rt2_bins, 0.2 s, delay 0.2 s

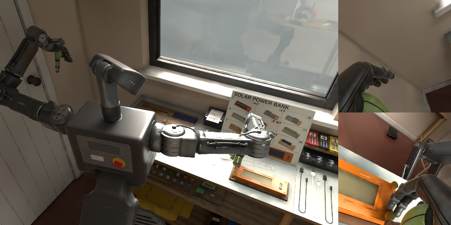R 293 -512 49, -3 0 -100, -92 40 3, 12, tips 15 35 124, 24 65 125, 6 59 125, -10 41 66, -21 39 60. L 401 446 394, 0 0 -100, -100 0 0, 96, tips 15 12 123, 21 -106 124, 4 -106 125, -13 -107 122, -28 -104 102. Base. Camera -596 -346 1006, 77 17 -62, 24 -97 3

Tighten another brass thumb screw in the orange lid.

0 127 127 128 128 129 50 255 128 132 126 128 127 127 128 127 127 128 128 126 129 128 126 128 128 128 128 128 128 0 128 128 128 128 128 128 128 128 128 128 128 128 128 128 128 128 128 128
